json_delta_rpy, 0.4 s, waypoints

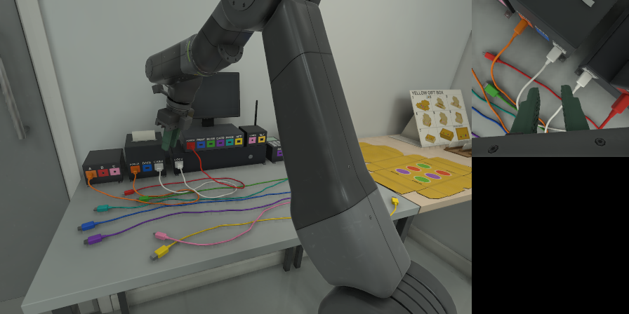R 666 206 937, 23 24 -94, 72 -70 0, 24. Base. Camera -60 241 1195, 87 -31 -39, -32 -95 3

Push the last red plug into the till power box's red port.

{"arm": {"position": {"x": -12.4, "y": 53.2, "z": -30.6}, "rotation": {"roll": 0.2, "pitch": -0.2, "yaw": 25.2}}, "base": {"forward": -0.1, "left": 0.0, "turn_left": 0.0}}
